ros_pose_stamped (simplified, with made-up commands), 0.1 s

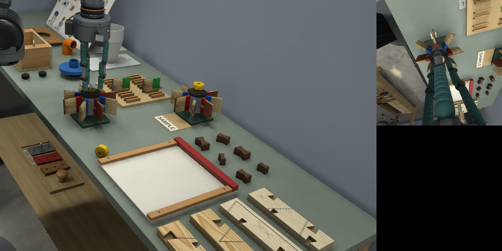R 417 -150 120, 0 -1 -100, 87 49 0, 40. Base. Camera -134 -1292 685, 56 68 -47, 81 -58 12
pose: {position: {x: 0.4166, y: -0.1501, z: 0.1198}, orientation: {x: 0.503, y: 0.864, z: -0.003, w: 0.001}}
gripper: {position: 0.0396}
base: {forward: 0.0000, left: 0.0000, turn_left: 0.000}

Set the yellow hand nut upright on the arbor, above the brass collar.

pose: {position: {x: 0.4129, y: -0.1643, z: 0.1399}, orientation: {x: 0.529, y: 0.849, z: -0.003, w: 0.001}}
gripper: {position: 0.0526}
base: {forward: 0.0000, left: -0.0001, turn_left: 0.000}
